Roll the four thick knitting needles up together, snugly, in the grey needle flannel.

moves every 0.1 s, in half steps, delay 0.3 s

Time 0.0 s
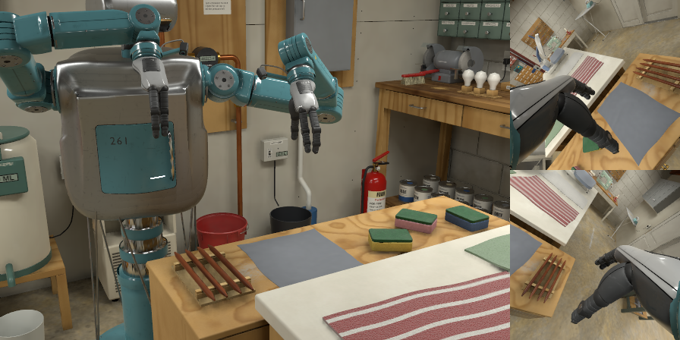C518 R448560520500600500523500403096t515488623i521606624m504606625e372518524 L525576546500600500477500597096t515512623i521394624m504394625e549569622

hold
E490497
E465491
E437484
E420480
E424481
E449487
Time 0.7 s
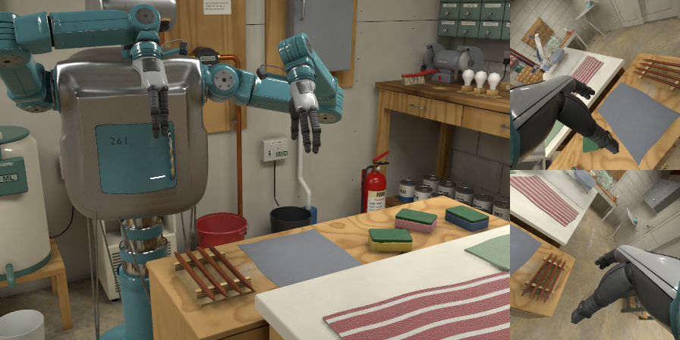C518 R449560520500600500523500403096t515488623i521606624m504606625e372518524 L525576546500600500477500597096t515512623i521394624m504394625e549569622

hold
hold
hold
hold
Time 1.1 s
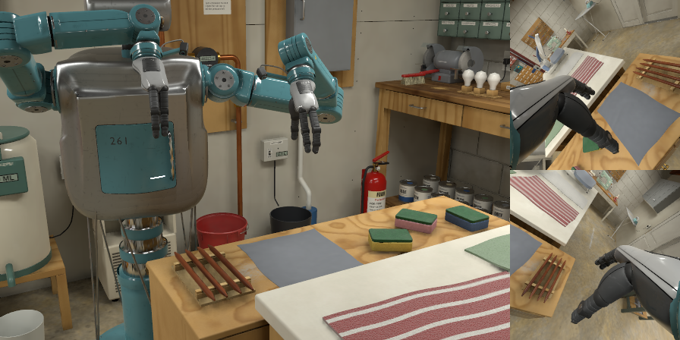C518 R449560520500600500523500403096t515488623i521606624m504606625e372518524 L525576546500600500477500597096t515512623i521394624m504394625e549569622

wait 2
B500501500
B501508502
B501520504
B502534507
B503546509
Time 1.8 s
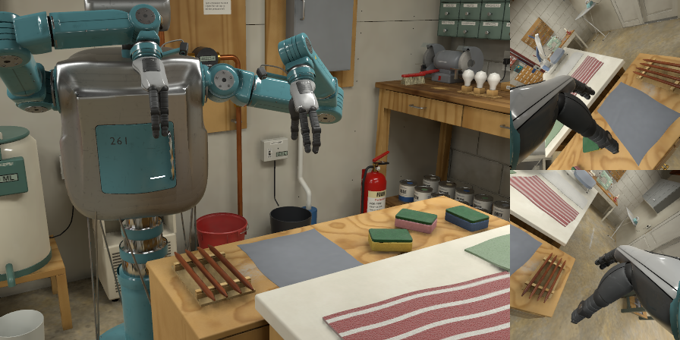C518 R449560520500600500523500403096t515488623i521606624m504606625e373518524 L525576546500600500477500597096t515512623i521394624m504394625e549569622

B503555511
B503559512
B503560512
B504557512
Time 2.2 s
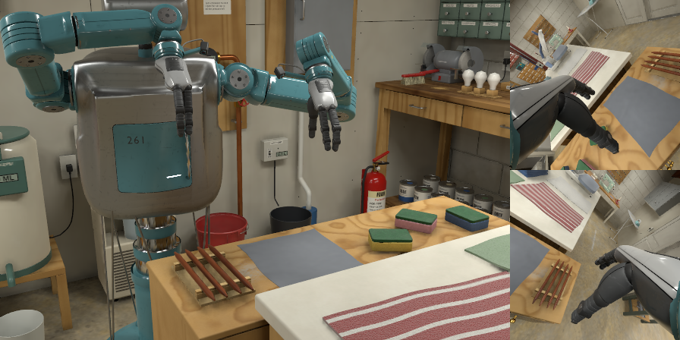C518 R463560523500600500525500403096t515488623i521606624m504606625e387518525 L539576550500600500475500597096t515512623i521394624m504394625e562569627

B503550510
B502540508
B502527506
B501513503
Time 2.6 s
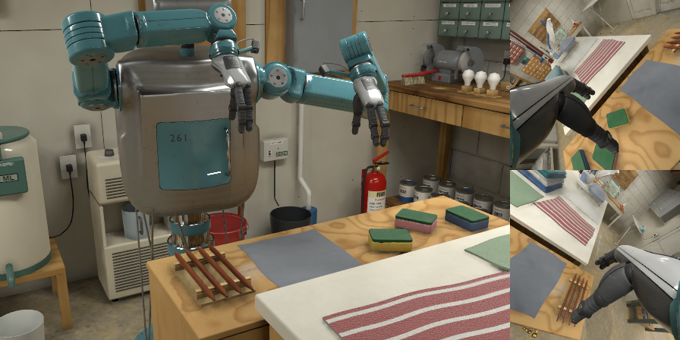C518 R493560530500600500528500404096t515488623i521606624m504606625e417518529 L568576560500600500472500596096t515512623i521394624m504394625e587569637

hold
hold
hold
hold
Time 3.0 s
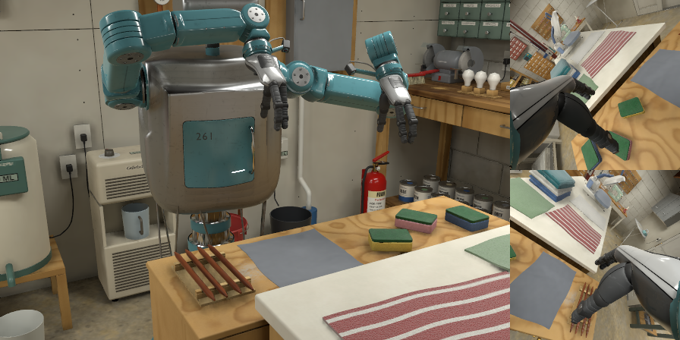C518 R508560534499600500530500405096t515488623i521606624m504606625e431518532 L582576565500600500470500595096t515512623i521394624m504394625e600569642

hold
hold
hold
R502502501
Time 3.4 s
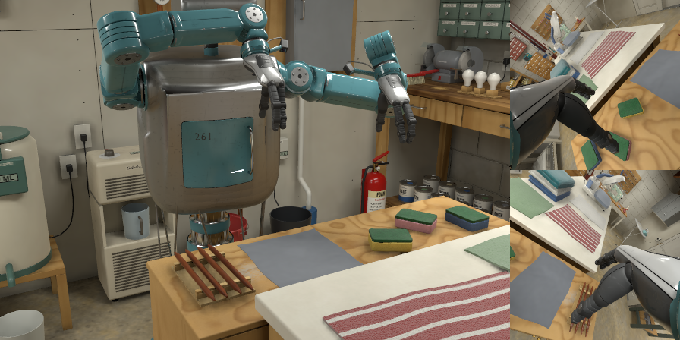C518 R507560534500600500530500405096t515488623i521606624m504606625e431518531 L581576564500600500470500595096t515512623i521394624m504394625e599569642

R504506506507500499500
R505514515517498496500
R510522523526498493500e494518489
R514530534534496490500e493524486
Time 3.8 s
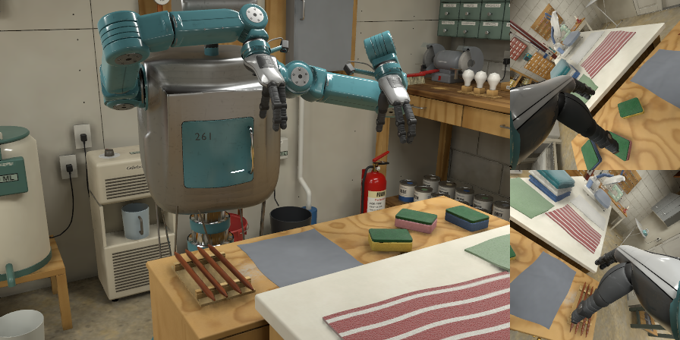C518 R507561534500600501530501405096t515488623i521606624m504606625e431518531 L581576565500600500470500595096t515512623i521394624m504394625e599569642

R518530546544498487500e494534483
R520528558556498484500e491544479
R523522565568500480500e487550478
R527512571576504477500e486558477
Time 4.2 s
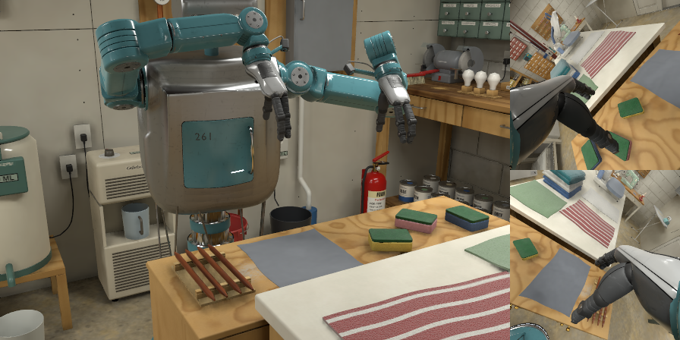C518 R510566541505598521533519407096t515488623i521606624m504606625e430522529 L581576565500600500470500595096t515512623i521394624m504394625e600569642

R531494573585508476500e487570478
R532474566595514473500e483580478
R533452552604520473500e475582481
R534432529612526474500e471586486
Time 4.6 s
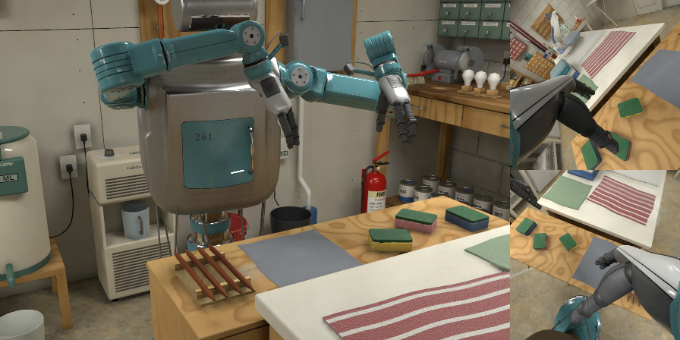C518 R516568557519574565537556426096t515488623i521606624m504606625e428532525 L581576564500600500470500595096t515512623i521394624m504394625e600569642

R533412498618532474500e473588491
R528398468619536477500e471586497
R518392438620536481500e471576501
R509390413620536486500e473564504
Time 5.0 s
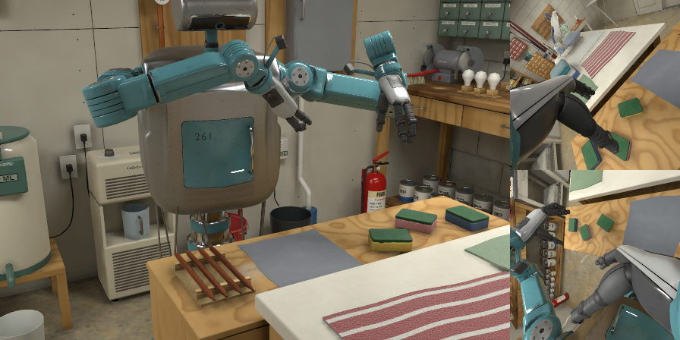C518 R524554567540505591543587476096t515488623i521606624m504606625e424548521 L581576564500600500470500595096t515512623i521394624m504394625e600569642

R502400393622534491500e476556506
R495418373623530495500e480548507
R486446357622528502500e477546508
R482480346624526507500e477544510
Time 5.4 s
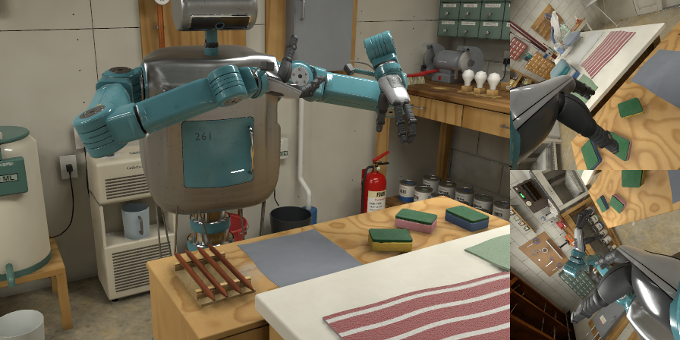C518 R528529551556434549556575536096t515488623i521606624m504606625e418563521 L581576565500600500470500595096t515512623i521394624m504394625e599569642

R477518347626522509500e476544512
R476558357624518513500
R473592373622516519500e477542514
R472616392620514522500e477540514
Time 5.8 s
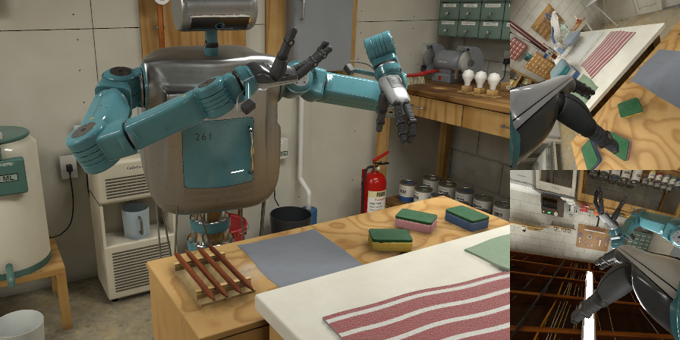C518 R525520518560426470566525571096t515488623i521606624m504606625e413572523 L581576564500600500470500595096t515512623i521394624m504394625e600569642

R465638410614514528500e477536514
R453654419604516535500e475530514
R437662425592518544500e473522513
R423660439582516548500e476514512
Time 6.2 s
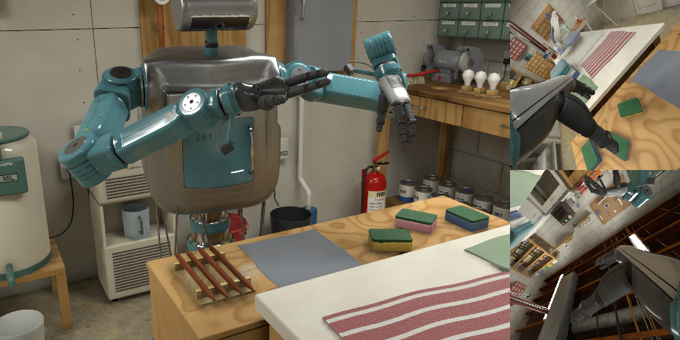C518 R519542491560486421574473562096t515488623i521606624m504606625e408581525 L581576565500600500470500595096t515512623i521394624m504394625e600569642

R413648459571510548500e475510509
R408632482566500546500e476506506
R410610505562492540500e479504504
R413588523558486532500e481504505
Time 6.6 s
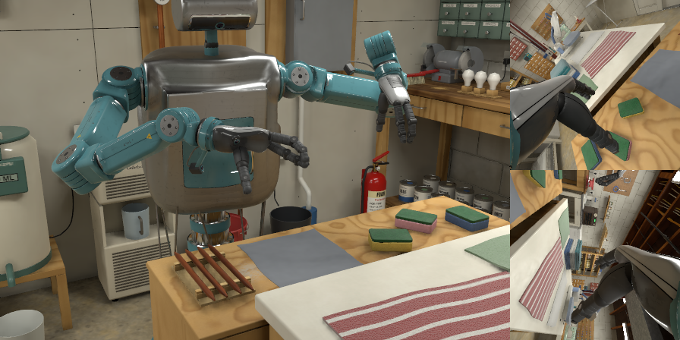C518 R505578477544554429590468531096t515488623i521606624m504606625e402586528 L581576564500600500470500595096t515512623i521394624m504394625e600569642

R419566534552482525500e483502506
R425548541546480519500e485502505
R435530543542478513500e488500504
R442518542538478509500e488500502
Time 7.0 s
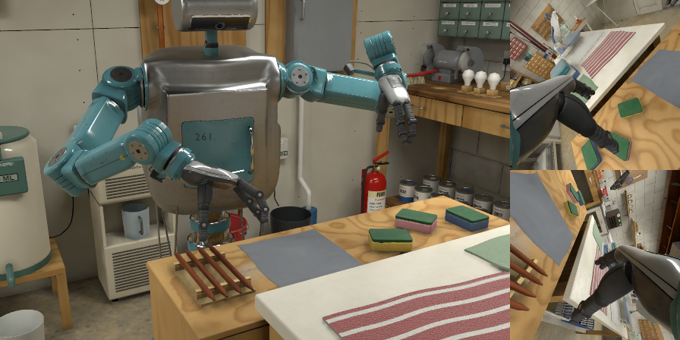C518 R485602480529588463594480527096t515488623i521606624m504606625e397587530 L581576565500600500470500595096t515512623i521394624m504394625e600569642

R448510537533478504500e490500503
R455504532527480502500
R464500526522484500500
R470498520516488498500
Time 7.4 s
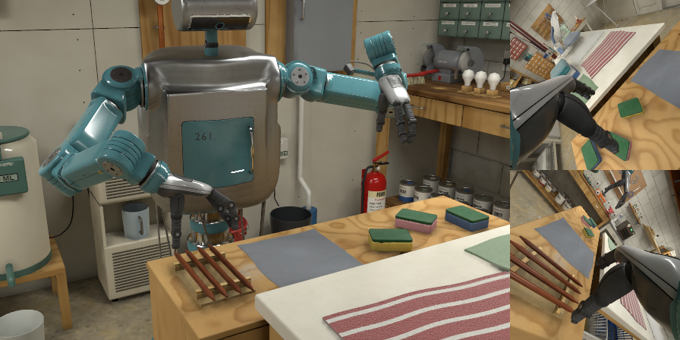C518 R471608491525597494591478536096t515488623i521606624m504606625e394588531 L581576564500600500470500595096t515512623i521394624m504394625e600569642

R479498515512492498500
R488498508507494499500
hold
hold
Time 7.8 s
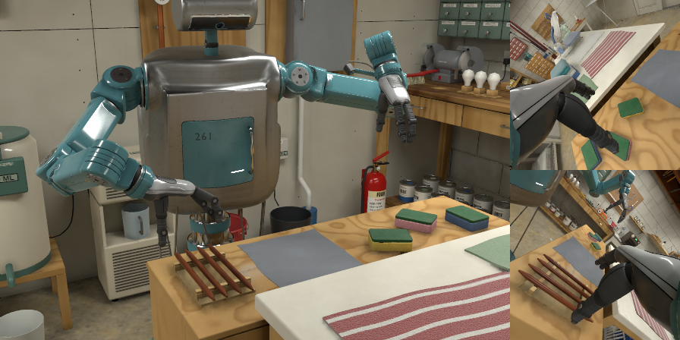C518 R464608497526596511586472542096t515488623i521606624m504606625e392588532 L581576565500600500470500595096t515512623i521394624m504394625e600569642

R500500500
hold
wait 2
Rt500504501i500496501m500495500 L490510492500516500500t500496501i500504501m500504500
Rt500510501i500490501m500490500 L479520483500532500500t500490501i500510501m500510500
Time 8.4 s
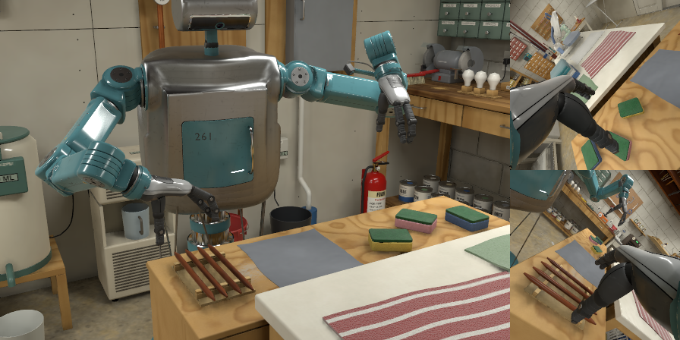C518 R463608497526596513585470543096t515488623i521606624m504606625e392588532 L581576565500600500470500595096t515512623i521394624m504394625e600569642

Rt500510501i500488501m500488500 L469530475500538500500t500490501i500512501m500512500
Rt500512500i500488500m500488500 L464534471500538500500t500488500i500512500m500512500
Rt500512500i500489500m500488500 L463536470500540500500t500488500i500511500m500512500
Rt500512500i500489500m500488500 L463538470500540500500t500488500i500511500m500512500
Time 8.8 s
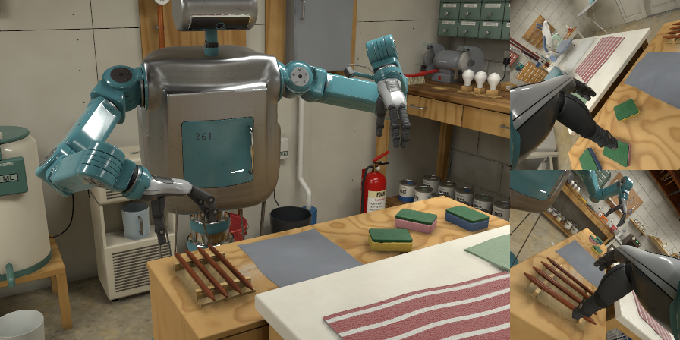C518 R463608497526596513585471543089t515495624i521598626m504599625e392588532 L578579562500600500484500599088t515505624i521402626m504401625e599570642

Rt500513500i500489500m500488500 L461538469499538502500t500487500i500511500m500512500
Rt500512500i500489500m500488500 L461538469499538502500t500489500i500511500m500512500
Rt500510500i500488500m500488500 L461536469498540499500t500490500i500511500m500512500
Rt500509500i500487500m500488500 L461536469498540499500t500492500i500506500m500505500
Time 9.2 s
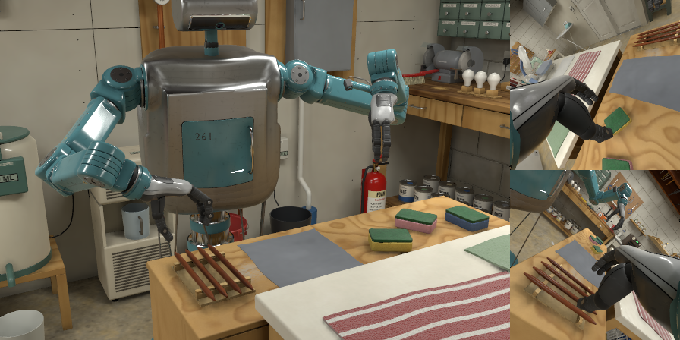C518 R463608497526596513585471543060t515509624i521583626m504584625e392588532 L571587556500600501513499599059t515491624i521417626m504416625e599574638

Rt500509500i500489500m500489500 L461538469500538500500t500498500i500504500m500504500
Rt500510500i500494500m500495500 L463538470499538502500t500497500
Rt500501499i500497499 L463536470499538502500i500503499
Rt501509498i500492498m500495499 L463536470500538500500t500493499i500505499m500503499
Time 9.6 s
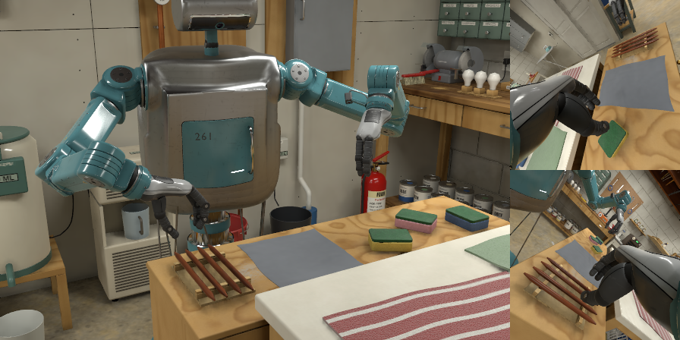C518 R463608497526596513585471543032t515522625i521568626m504569625e392588532 L562595549500600500540500591036t515479625i521428626m504428625e597581630

R498500499t500503500i500499500m500498500 L461538469500538500500t500499500i501500500m500501500
Rt500506499i500497499m500498499 L461538469500540500500i500498500
Rt499498501i500503501m500501500 L464536471500540500500m500499500
Rt499499501 L466532471500538500500m500499500
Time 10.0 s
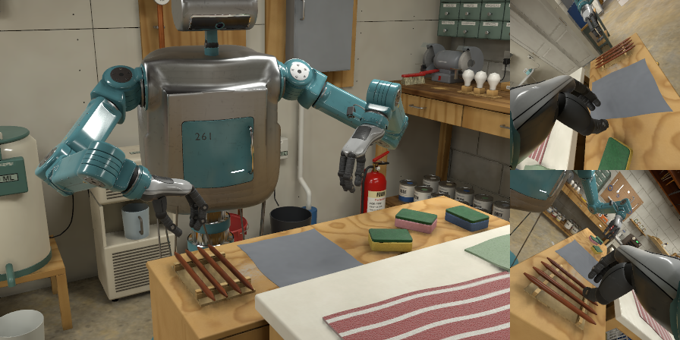C518 R463608497526596513585471543017t516530623i521560624m504563625e392588532 L554602543500600500564500577028t515475624i521432625m504431625e593587620

R500500500499500502500i500503501 L472526478498538499500
L480518486498536499500
R500498500500500500500 L490510492500522500500
L497504497500508500500
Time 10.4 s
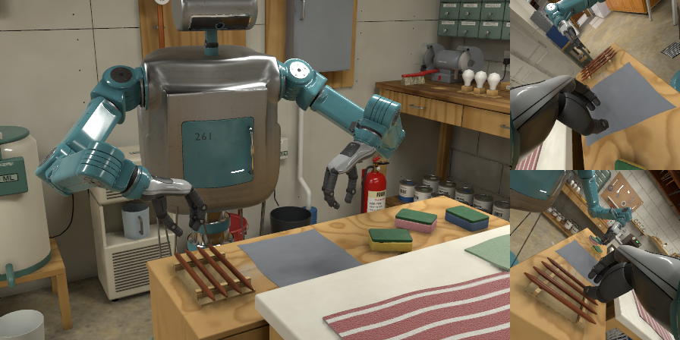C518 R463608497526596513585471543017t515530624i521562625m504563625e392588532 L547610537500600500583500555032t515477624i521430625m504430625e587591610

R500500500
hold
R500502500 L500502500
R500512500e508520501 L500512500e499514497
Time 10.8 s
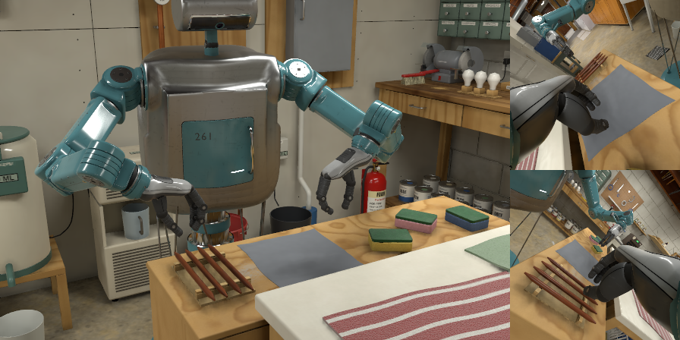C518 R463607497526596513585471543018t515531625i521563626m504563625e392588532 L545612535500600500590500543032t515477624i521429625m504430625e585592605

R501530498e513546499 L500528500502500501500e501530496
R503546499502500501500e513564499 L501546498e506542496
R503554499e512568498 L501554498e509546499
R500550500e507564499 L500550500e511544500
R499544502e503560497 L500544500e512542498
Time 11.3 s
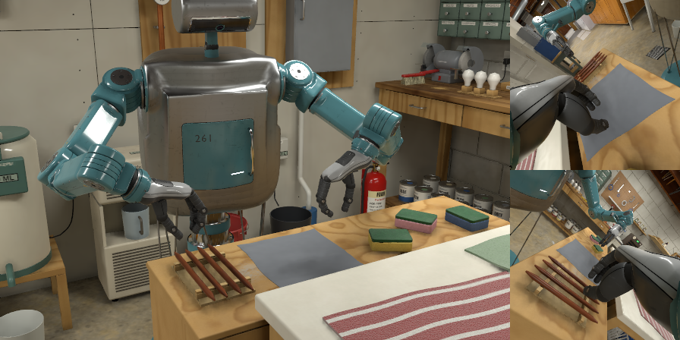C518 R463611497526596513585471543018t515531625i521563626m504563625e393592532 L545615536500600500590500543032t515477624i521429625m504430625e585595605

R500538500e502556494 L500538500e512540496
R500526500e502550490 L499524502e514536493
R499508502498500499500e502530494 Le510518496
hold
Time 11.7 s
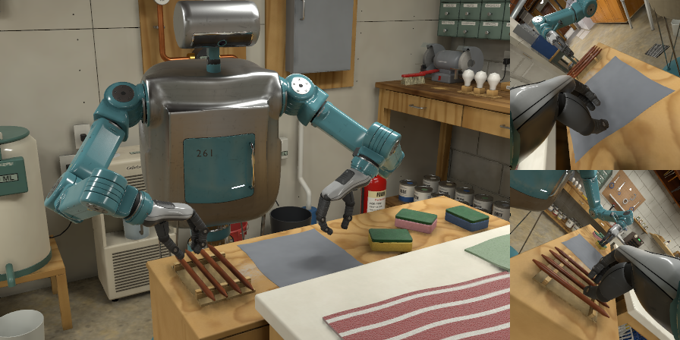C518 R463621497526596514585471543018t515531625i521563626m504563625e395606531 L545625535500600501590500543032t515477624i521429625m504430625e587605605

hold
R500502500 L500502500500500500500
hold
R500504500 L498506499
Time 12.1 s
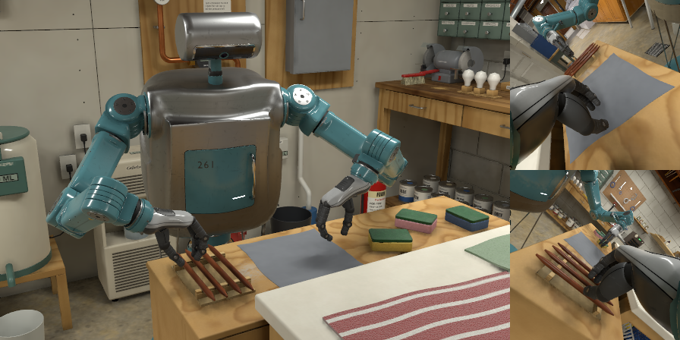C518 R463624497526596513585471543018t515531625i521563626m504563625e395613530 L545628535500600500590500543032t515477624i521429625m504430625e589609604

R502520505 L496520500
R506536507502498501500 L496536500500502500500
R508538507 L497540501
R509532506 L500534500
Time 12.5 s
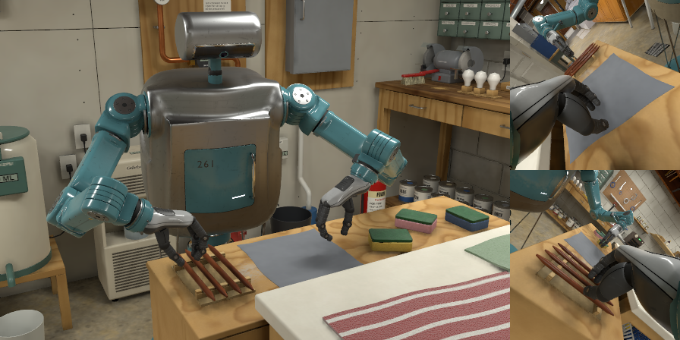C518 R463624497526596513585471543018t515531625i521563626m504563625e395613530 L545628535500600500590500543032t515477624i521429625m504430625e589609604

R507526505 L500526500
R506518502 L500520500
R502508501
hold
